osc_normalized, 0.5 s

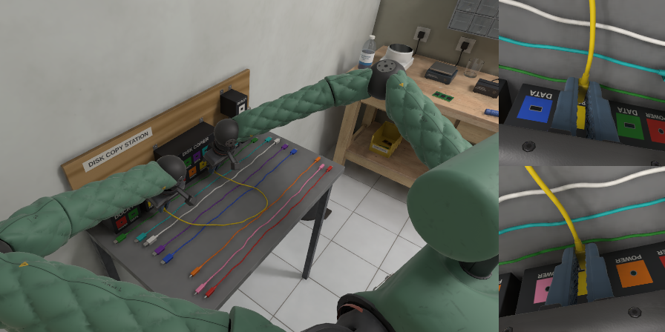R 853 63 49, 33 13 -94, -36 93 0, 10. L 766 285 46, 32 12 -94, -36 93 0, 10. Camera -10 442 875, 64 -40 -65, -50 -86 3

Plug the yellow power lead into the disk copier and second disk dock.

[0.163, 0.046, -0.007, 0.042, -0.067, 0.012, 1.00, 0.156, 0.053, 0.004, -0.006, -0.015, 0.000, 1.00]
